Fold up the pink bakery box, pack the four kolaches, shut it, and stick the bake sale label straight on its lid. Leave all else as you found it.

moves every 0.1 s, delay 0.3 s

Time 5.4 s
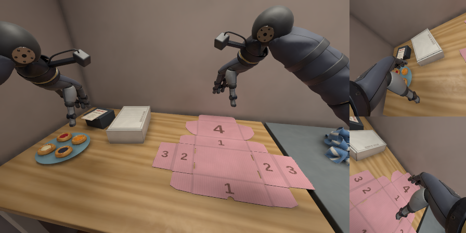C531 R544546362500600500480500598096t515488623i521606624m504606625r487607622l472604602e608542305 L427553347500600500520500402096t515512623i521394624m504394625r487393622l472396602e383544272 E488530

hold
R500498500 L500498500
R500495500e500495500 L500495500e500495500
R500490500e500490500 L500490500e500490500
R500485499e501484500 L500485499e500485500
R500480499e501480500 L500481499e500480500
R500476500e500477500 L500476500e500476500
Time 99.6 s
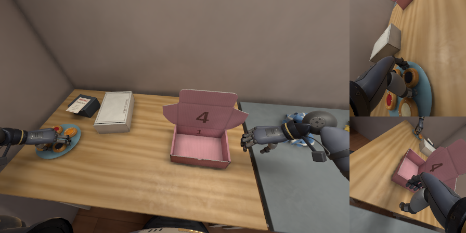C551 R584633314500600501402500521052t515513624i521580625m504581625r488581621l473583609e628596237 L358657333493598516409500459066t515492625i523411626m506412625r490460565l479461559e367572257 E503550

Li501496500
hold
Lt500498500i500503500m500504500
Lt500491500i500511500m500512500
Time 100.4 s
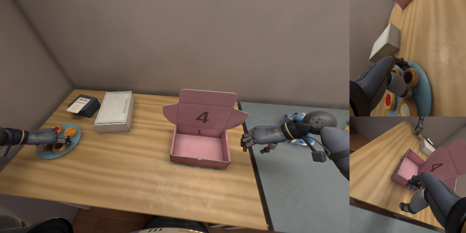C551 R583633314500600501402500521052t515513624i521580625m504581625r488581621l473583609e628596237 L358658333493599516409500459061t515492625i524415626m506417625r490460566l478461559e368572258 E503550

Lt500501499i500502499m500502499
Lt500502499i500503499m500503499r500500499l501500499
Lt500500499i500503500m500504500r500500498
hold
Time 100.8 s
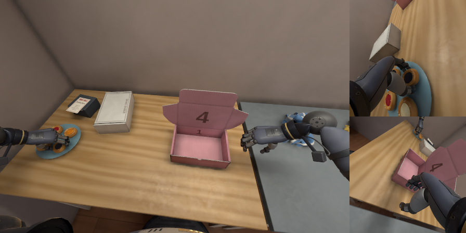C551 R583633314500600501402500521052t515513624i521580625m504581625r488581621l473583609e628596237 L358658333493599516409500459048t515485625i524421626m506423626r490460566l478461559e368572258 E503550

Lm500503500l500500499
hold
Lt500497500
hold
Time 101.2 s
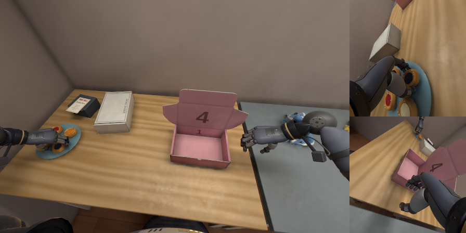C551 R583633314500600501402500521052t515513624i521580625m504581625r488581621l473583609e628596237 L358658333493599516409500459049t515488624i524423626m506425626r490460564l479461558e368572258 E503550

hold
Li500502499
hold
Li500502500
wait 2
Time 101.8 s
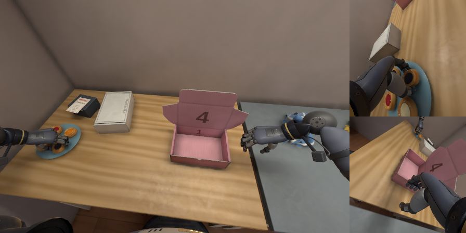C551 R583633314500600501402500521052t515513624i521580625m504581625r488581621l473583609e628596237 L358658333493599516409500459048t515488624i524424625m506426626r490460564l479461558e368572258 E503550

hold
L500501500
Lm500502499
hold
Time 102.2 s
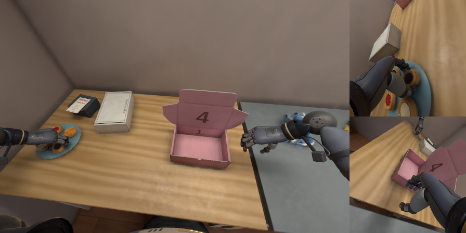C551 R583633314500600501402500521052t515513624i521580625m504581625r488581621l473583609e628596237 L358658333493599516409500459047t515488624i524425625m506426626r490460564l479461558e368572258 E503550

L500498500
L500493500
L500483500
L500473500
L502464500500501500500
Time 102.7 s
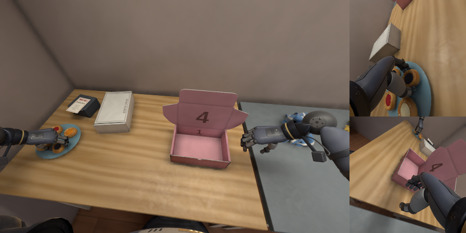C551 R584633314500600501402500521052t515513624i521580625m504581625r488581621l473583609e628596237 L358657333493599515409500459047t515488624i524425626m506426625r490460564l479461558e368572258 E503550

L506456500500503500500
L520461500500504500500
L538475500500505500500
L551488500500505499500
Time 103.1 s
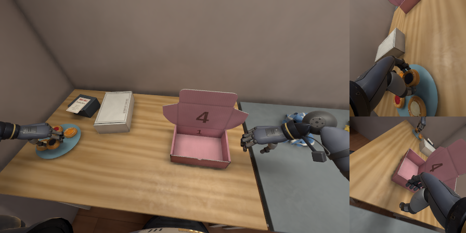C551 R584633314500600501402500521052t515513624i521580625m504581625r488581621l473583609e628596237 L359645333493599516408500460047t515488624i524425626m506426625r490460564l479461558e366566254 E503550

L555495501500505499500
L555499501500504500500
L555500500500504500500
L555499500500505499500
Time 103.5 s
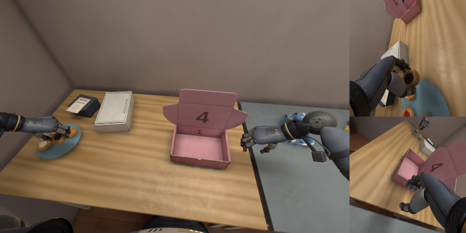C551 R583633314500600501402500521052t515513624i521580625m504581625r488581621l473583609e628596237 L376635333494599516406500466047t515488624i524425626m506426625r490460564l479461558e364557250 E503550

L555499501500505499500
L555499501500504499500
L555499500500504500500
L554499500501505500500
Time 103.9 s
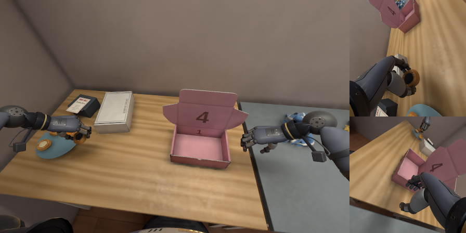C551 R584633314500600501402500521052t515513624i521580625m504581625r488581621l473583609e628596237 L397635333495599516404500472047t515488624i524425626m506426625r490460564l479461558e364558250 E503550

L555499501501505499500e506516519
L555499501500504499500e509519523
L555498501500504500500
L555499500500504500500
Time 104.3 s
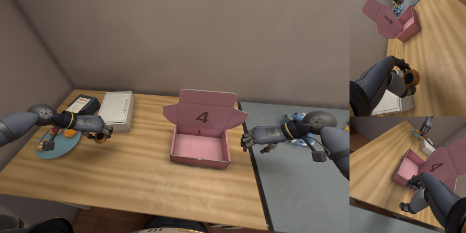C551 R583633314500600501402500521052t515513624i521580625m504581625r488581621l473583609e628596237 L423635333496598517402500479047t515488624i524425626m506426625r490460564l479461558e366565255 E503550

L554499500500505500500
L554499500500505500500
L555499500500504500500
L555500500500504499500
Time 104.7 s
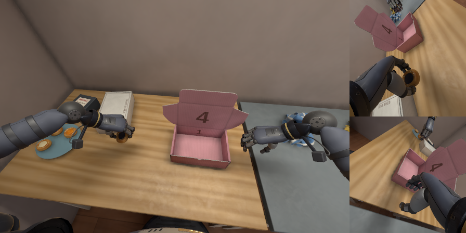C551 R584633314500600501402500521052t515513624i521580625m504581625r488581621l473583609e628596237 L447634334497598517401500486047t515488624i524425626m506426625r490460564l479461558e371574266 E503550

L555499500500504499500e530519533
L555499500500505500500e533516534
L554499500500505500500
L554499500500504500500
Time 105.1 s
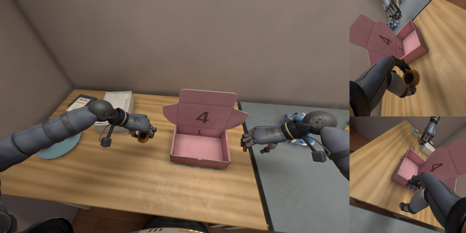C551 R583633314500600501402500521052t515513624i521580625m504581625r488581621l473583609e628596237 L468634333498599517400500491047t515488624i524425626m506426625r490460564l479461558e381585279 E503550

L555499500500504500500
L555499500501505499500
L555499500501505499500
L554499500500504500500
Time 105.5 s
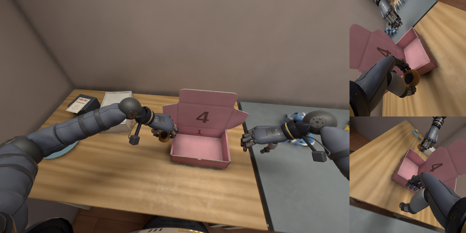C551 R583633314500600501402500521052t515513624i521580625m504581625r488581621l473583609e628596237 L494634333499599517400499499047t515488624i524425626m506426625r490460564l479461558e397591293 E503550

L554498501500504500500
L554499501500504500500
L554502501501504499500
L549512503501504499500
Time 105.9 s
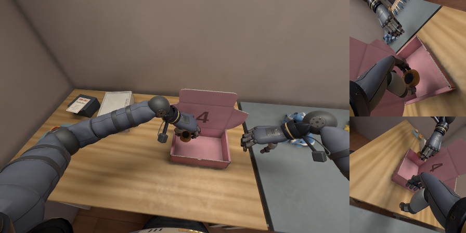C551 R583633314500600501402500521052t515513624i521580625m504581625r488581621l473583609e628596237 L518634333501599517400500506047t515488624i524425626m506426625r490460564l479461558e417595303 E503550

L539526507500503500500
L525539509500502500500
L512545509
L504542506
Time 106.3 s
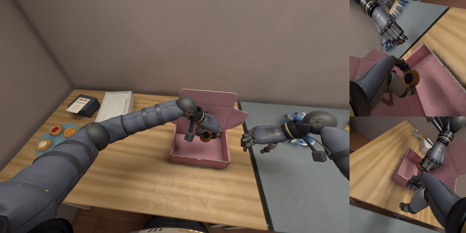C551 R583633314500600501402500521052t515513624i521580625m504581625r488581621l473583609e628596237 L538635334502598517401500511047t515488624i524425626m506426625r490460564l479461558e438596308 E503550

L500535502
L499524500
L499514500e500503498
L500506500e499499500
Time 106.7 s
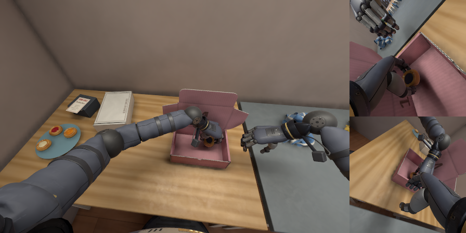C551 R583633314500600501402500521052t515513624i521580625m504581625r488581621l473583609e628596237 L546654338502599517401499513047t515488624i524425626m506426625r490460564l479461558e449602305 E503550

hold
hold
hold
hold
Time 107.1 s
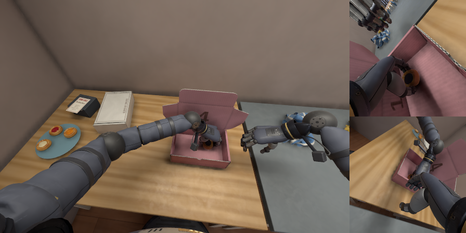C551 R583633314500600501402500521052t515513624i521580625m504581625r488581621l473583609e628596237 L546660338502599517401500513047t515488624i524425625m506426625r490460564l479461558e449603304 E503550

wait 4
Lm500501500
Lt500499500i500498500m500497500
Lt500503500i500492500m500491500r500500501l500500501
Lt500505500i500489500m500488500r500500502l500500502
Li500490500
Lt500503500i500493500
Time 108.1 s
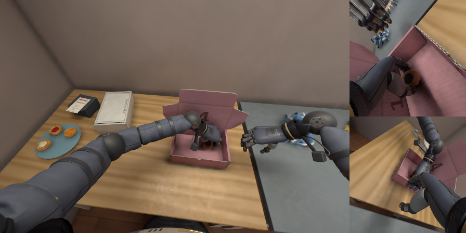C551 R583633314500600501402500521052t515513624i521580625m504581625r488581621l473583609e628596237 L546660338502598517401500513048t515488624i524425625m506425625r490460564l479461558e449604304 E503550

Lt500501500
hold
Li500501500
L500499500i500502500
